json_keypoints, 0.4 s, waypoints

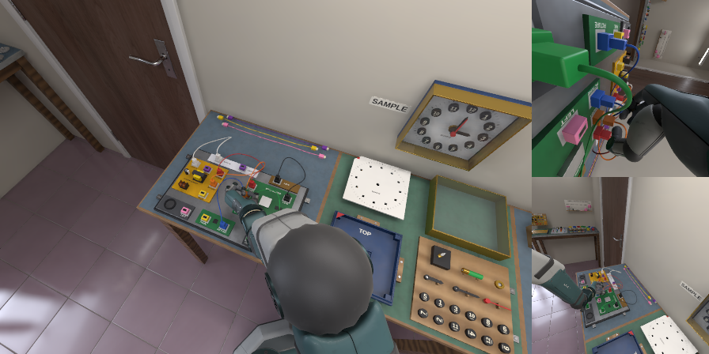R -20 629 47, 43 72 -54, -82 56 10, 8, tips 18 30 106, 18 63 108, 7 43 74. Base. Head 77 58. Camera -45 240 742, 11 51 -85, 98 -22 0
{"arm": {"points": [-72.0, 541.9, 111.7, -8.9, 620.9, 45.5, -32.0, 636.6, 48.2], "thumb": [17.9, 30.3, 106.3], "index": [17.8, 63.3, 107.7], "middle": [6.6, 43.4, 74.1]}, "base": [0.0, 0.0, 0.000], "head": [1.350, 1.019]}

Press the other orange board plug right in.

{"arm": {"points": [-72.3, 542.2, 111.3, -12.2, 623.4, 45.7, -28.7, 634.6, 47.6], "thumb": [17.9, 35.2, 106.3], "index": [18.5, 55.0, 107.8], "middle": [6.6, 43.5, 74.3]}, "base": [0.3, 0.0, 0.000], "head": [1.348, 1.019]}
